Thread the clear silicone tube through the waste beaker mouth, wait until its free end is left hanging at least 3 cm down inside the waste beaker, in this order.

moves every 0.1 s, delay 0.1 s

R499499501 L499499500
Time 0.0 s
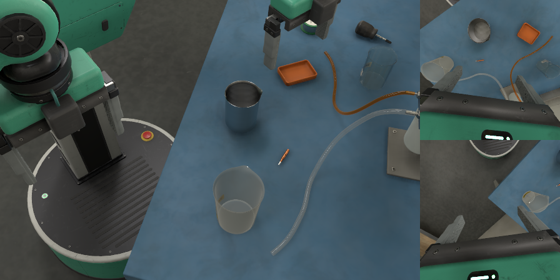C555 R458614324500600501579500561110e381599289 L537629386500600499579501561110e571615462

L496500494500501500500e500497493
L491503485500503500500e500491485
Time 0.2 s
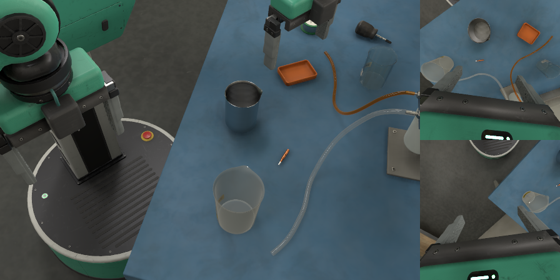C555 R458614324500600501579500561110e381599289 L536629385500600499580501561110e571614462

L484506471500506499500e498485473
L477508458500509500500e496478461
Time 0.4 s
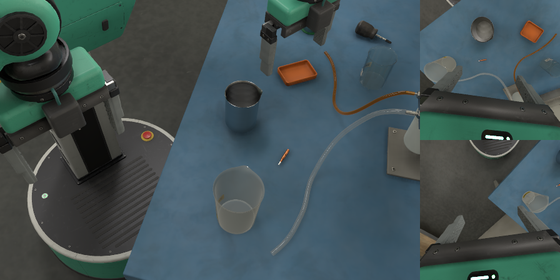C555 R458614324500600501579500561110e381599289 L533630379500600500582500557110e571611457

L473510450500511500500e493469456
R498500500 L471512446500511500500e489467452
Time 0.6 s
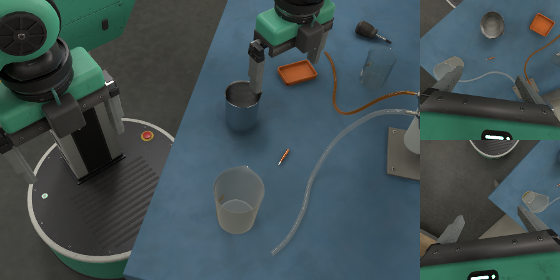C555 R458614324500600501579500561110e381599289 L528633368500600500586500551110e569605447

L471515445500511500500e486478448
L472521447499511500500
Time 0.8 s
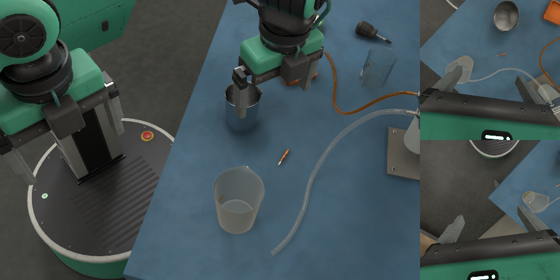C555 R458614324500600501579500561110e381599289 L522636357500600501590500544110e566599436

L475528452499510500500
L478532458499509500500
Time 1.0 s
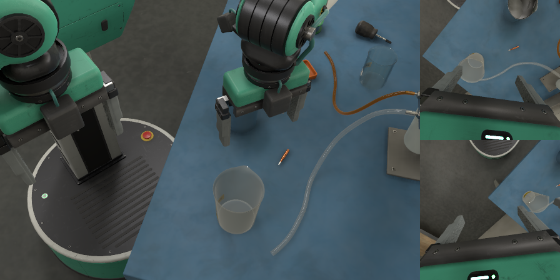C555 R458614324500600501579500561110e381599289 L517642346500600501593500537110e563601425

L483530468499507500500
L488524480499504500500
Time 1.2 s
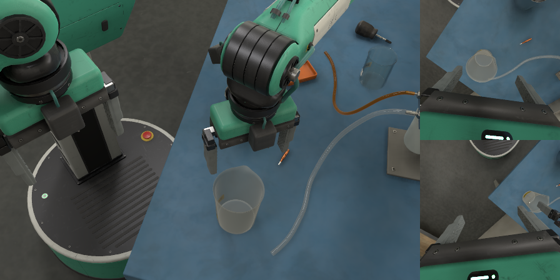C555 R458614324500600501579500561110e381599289 L514647340500600501595500533110e561603421

L494514490499502500500
L498505498
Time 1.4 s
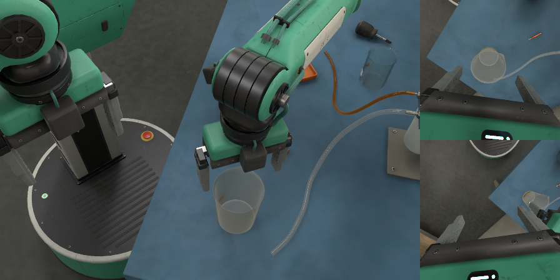C555 R458614324500600501579500561110e381599289 L512652336500600501595500530110e559606416

hold
L499499501
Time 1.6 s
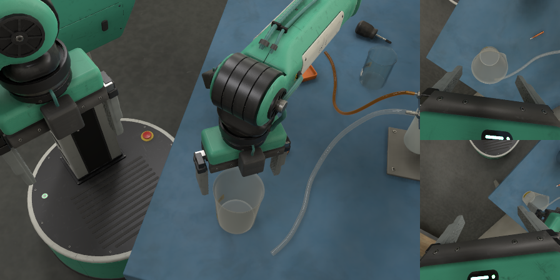C555 R458614324500600501579500561110e381599289 L512652336500600500595500530110e559606415

hold
hold
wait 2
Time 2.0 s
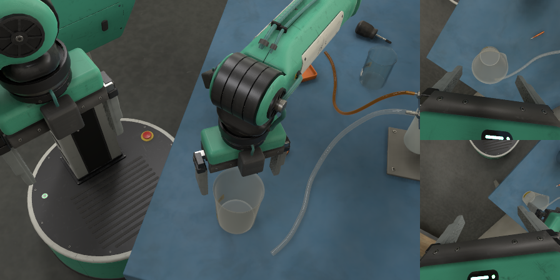C555 R458614324500600501579500561110e381599289 L511652336500600500595500530110e559607415

L499498502
hold
hold
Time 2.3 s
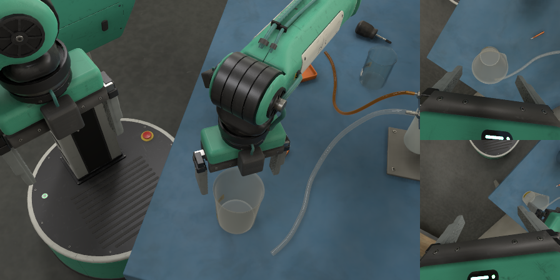C555 R458614324500600501579500561110e381599289 L511652336500600500595500530110e559606416

L500499501
L500502501
L500510500
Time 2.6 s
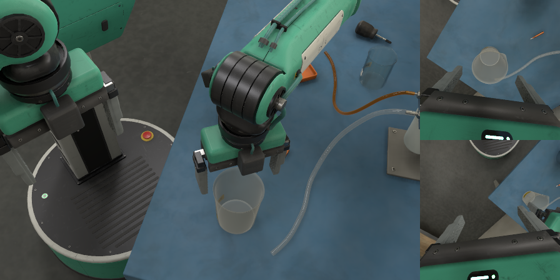C555 R458614324500600501579500561110e381599289 L512652336500600500595500530110e559607416

L500520499e500509499
L500528499e500513499
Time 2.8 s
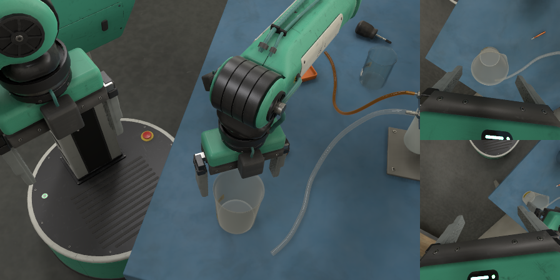C555 R458614324500600501579500561110e381599289 L512655336500600500595500530110e559607416

L500531501e500515499
L499527501e500514500
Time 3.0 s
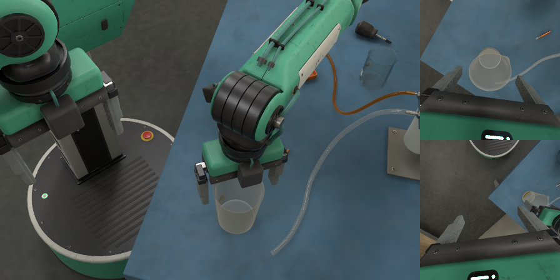C555 R458614324500600501579500561110e381599289 L512663335500600500595500530110e559611415

L499520501
L499510501
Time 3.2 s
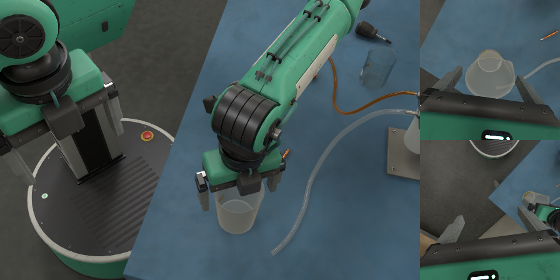C555 R458614324500600501579500561110e381599289 L512668335500600500595500530110e559614415

hold
hold
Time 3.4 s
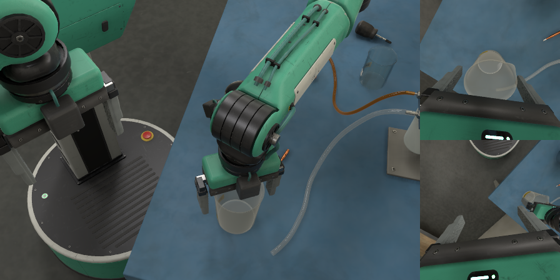C555 R458614324500600501579500561110e381599289 L512669335500600500595500530110e559614415

L500499501500500500473
hold
hold
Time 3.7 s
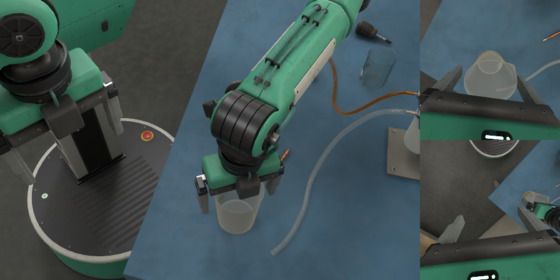C555 R458614324500600501579500561110e381599289 L512669335500600500595500530109e559614416

L499499501
hold
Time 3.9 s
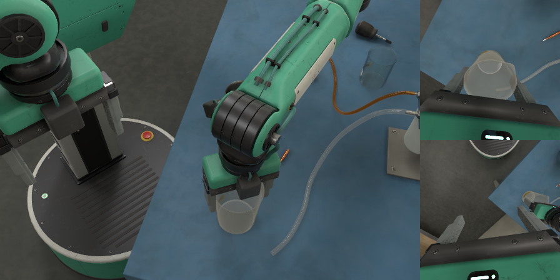C555 R458614324500600501579500561110e381599289 L512669335500600500595500530085e559614416

hold
L500498502
L501491506
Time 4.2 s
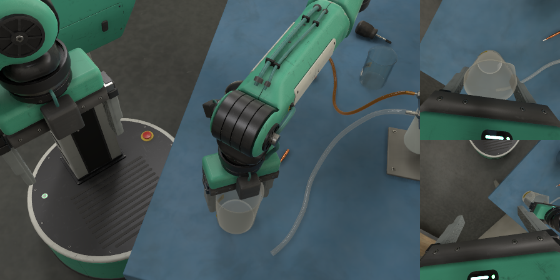C555 R458614324500600501579500561110e381599289 L512669335500600500595500530085e559614416

L502485513
L505486528
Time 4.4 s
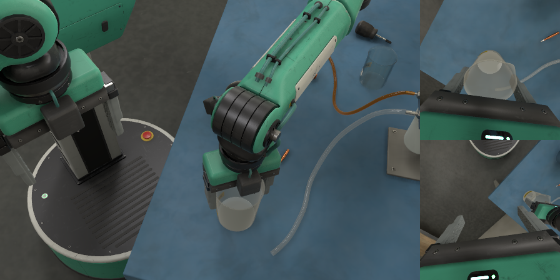C555 R458614324500600501579500561110e381599289 L512666338500600500595500530085e560613418

L508491542
L509498548
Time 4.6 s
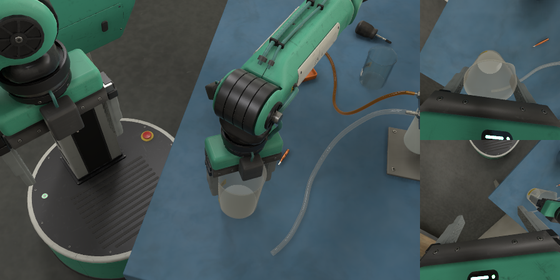C555 R458614324500600501579500561110e381599289 L514664346501600500595500530085e563612425

L508504544
L505510531
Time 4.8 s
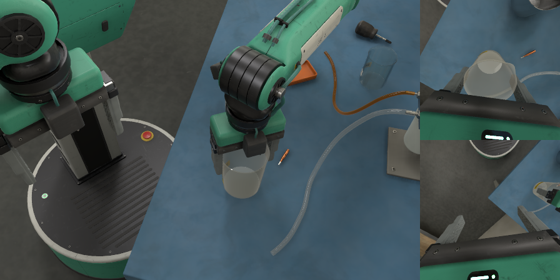C555 R458614324500600501579500561110e381599289 L515664353501600500595500530085e565612429

L502513516
L500509506
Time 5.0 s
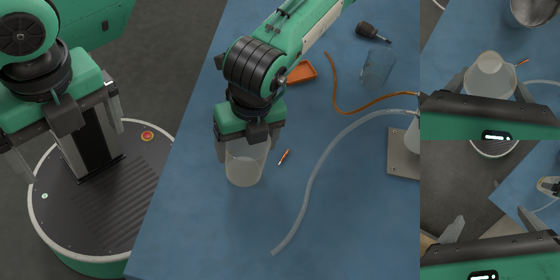C555 R458614324500600501579500561110e381599289 L516668359500600500595500530085e567615437

L499503502
hold
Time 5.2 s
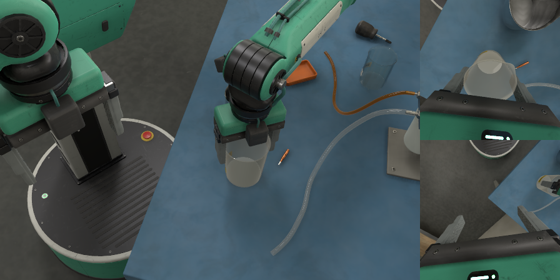C555 R458614324500600501579500561110e381599289 L516669359500600500595500530085e567615437

hold
Re498497500 L499499501500500500525
L500498501
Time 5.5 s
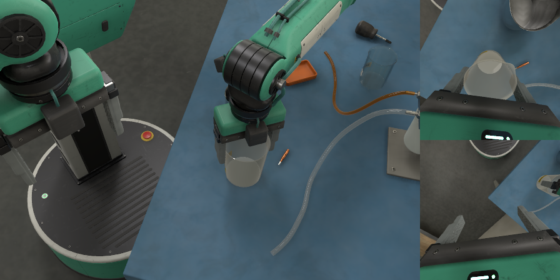C555 R458614324500600501579500561110e381599289 L516669359500600500595500530085e567615437

Re497496500 L500489501
R501500501500500500496 L500477501
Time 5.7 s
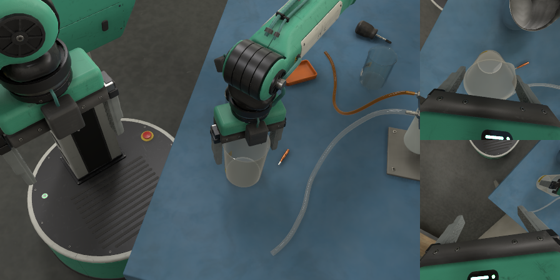C555 R458614324500600501579500561110e381597289 L516668360500600500595500530110e567614437

R508503503499503499500e504492502 L501462503e501480501
R518509505498507499489e508485503 L505454509e501476509
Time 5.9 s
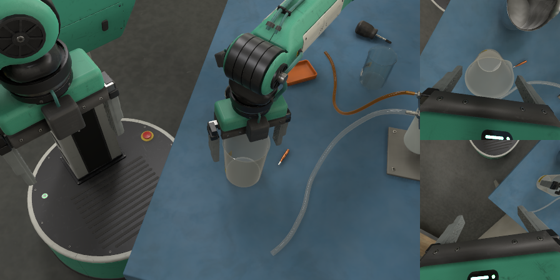C555 R458614324500600501579500561109e381597289 L517664360500600500595500530110e567613437

R531515508497511499500e517475507 L515459524500499500500
R543520510497514498491e525471510 L525471540500498500500
